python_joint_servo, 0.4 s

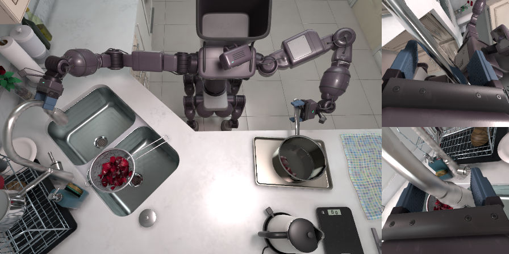R joints -12 89 91 73 -98 62 -159, 575 -810 1261, 88 -32 -34, -44 -81 -39, 75. L joints 98 131 -88 128 20 65 -68, 505 342 1035, 15 -99 -5, -59 -13 80, 82. Torso joints 85. Camera 1036 -215 2044, -41 1 -91, 2 100 1
right.servo_j([-0.212, 1.554, 1.580, 1.280, -1.712, 1.084, -2.778])
right.gripper.move(0.075)
left.servo_j([1.704, 2.292, -1.533, 2.238, 0.358, 1.130, -1.192])
left.gripper.move(0.082)
torso.move(0.085)

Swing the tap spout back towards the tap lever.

right.servo_j([-0.217, 1.483, 1.722, 1.400, -1.749, 1.224, -2.748])
right.gripper.move(0.091)
left.servo_j([1.678, 2.318, -1.541, 2.175, 0.345, 1.225, -1.152])
left.gripper.move(0.094)
